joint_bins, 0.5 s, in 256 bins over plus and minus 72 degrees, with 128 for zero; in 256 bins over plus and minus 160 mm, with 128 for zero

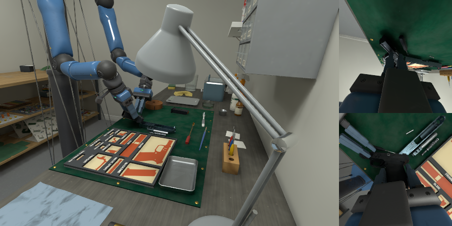R joints 20 3 95 26 -90 -72, 488 -262 74, 26 36 -89, 81 -58 0, 55. L joints -30 18 66 38 -66 111, 475 -156 50, 0 -65 -76, 100 2 -2, 14. Torso joints 845. Base. Camera 852 -989 374, -23 91 -34, 96 26 5

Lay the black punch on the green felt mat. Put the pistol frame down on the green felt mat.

128 126 134 128 126 130 124 131 125 144 126 115 134 72 128 128 128 128
